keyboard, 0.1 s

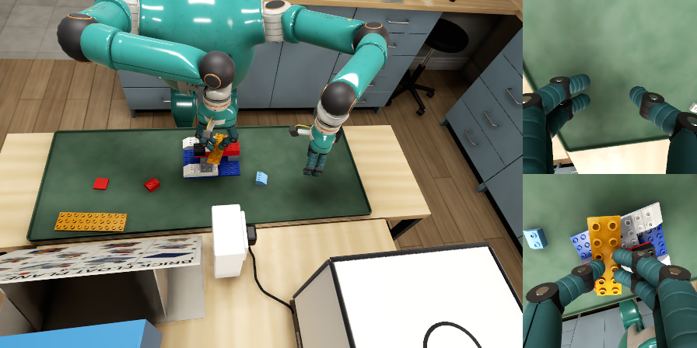R -36 654 511, 0 100 0, -99 0 17, 7, tips 0 -13 145, 12 11 146, -12 11 147. L 221 686 498, 0 100 0, 10 0 99, 40, tips 0 29 145, 12 -28 146, -12 -28 147. Base. Camera 778, 10 83 54, 99 -12 0

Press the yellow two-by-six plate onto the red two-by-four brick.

R> d13 f2 w14 q5 x7 thumb 0 -1 1 middle 0 1 1 L> x1
